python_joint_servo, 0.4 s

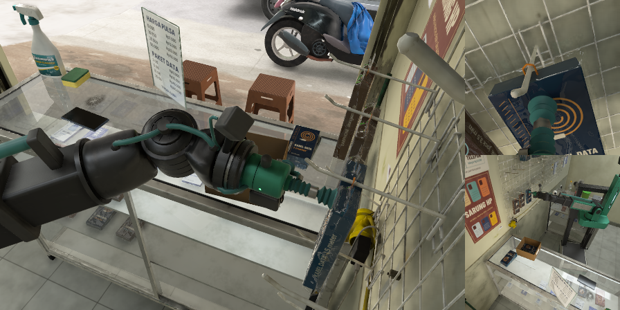R joints 72 104 57 70 -71 -41 -107, 169 -741 1333, -34 -94 -2, -93 34 -11, 0. Torso joints 691. Camera -67 -646 1607, 73 4 -68, 7 -100 2
arm.servo_j([1.252, 1.814, 0.057, 0.070, -1.246, -0.714, -1.862])
arm.gripper.move(0.000)
torso.move(0.691)

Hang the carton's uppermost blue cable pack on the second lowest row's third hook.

arm.servo_j([1.260, 1.802, 0.060, 0.072, -1.287, -0.695, -1.825])
